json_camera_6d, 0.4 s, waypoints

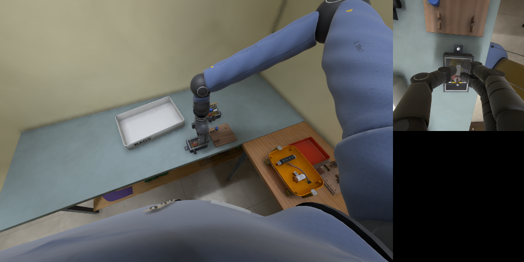R 26 44 844, 2 61 80, 37 74 -57, 6, tips 0 -15 176, 15 14 178, -15 14 178. Base. Head 3 57. Camera 1614, 0 -55 -84
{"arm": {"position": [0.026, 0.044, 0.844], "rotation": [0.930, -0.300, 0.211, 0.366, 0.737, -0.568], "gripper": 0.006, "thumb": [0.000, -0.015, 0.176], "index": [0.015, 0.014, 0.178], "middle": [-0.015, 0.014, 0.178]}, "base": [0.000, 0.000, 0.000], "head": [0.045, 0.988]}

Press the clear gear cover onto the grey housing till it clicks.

{"arm": {"position": [0.026, 0.048, 0.848], "rotation": [0.930, -0.331, 0.163, 0.363, 0.741, -0.565], "gripper": 0.000, "thumb": [0.000, 0.007, 0.165], "index": [0.015, -0.004, 0.170], "middle": [-0.015, -0.003, 0.171]}, "base": [0.000, 0.000, 0.000], "head": [0.048, 0.986]}
